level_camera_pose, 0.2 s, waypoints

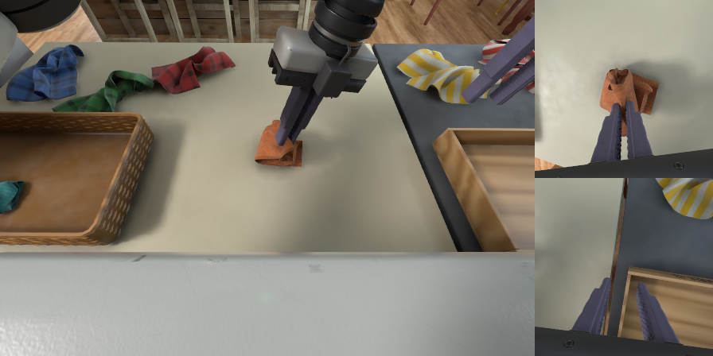R 355 229 290, -7 100 0, 100 7 -1, 39. L 34 301 261, -27 96 -5, 94 27 22, 8. Base. Head 0 60. Camera 1144, 0 87 50, 100 0 0
R589557323493600500600507499039 L509575315473596495594527522008 B500500500 E500500

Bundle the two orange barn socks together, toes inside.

L511578315469595493591531526005
